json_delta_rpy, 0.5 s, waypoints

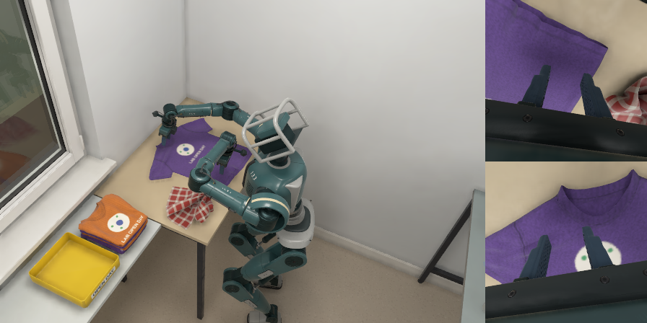R 601 -340 78, 16 -6 -99, -21 -98 2, 44. L 276 -184 89, 7 -6 -100, 18 98 -5, 42. Base. Camera 111 1330 1649, 4 -71 -70, -99 -12 7

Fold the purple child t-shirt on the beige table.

{"right": {"position": {"x": 4.9, "y": 17.0, "z": -7.0}, "rotation": {"roll": 0.5, "pitch": -0.8, "yaw": -5.8}}, "left": {"position": {"x": -27.7, "y": 1.2, "z": -18.1}, "rotation": {"roll": 2.9, "pitch": -0.8, "yaw": -7.5}}, "base": {"forward": -0.2, "left": 0.1, "turn_left": 0.0}}
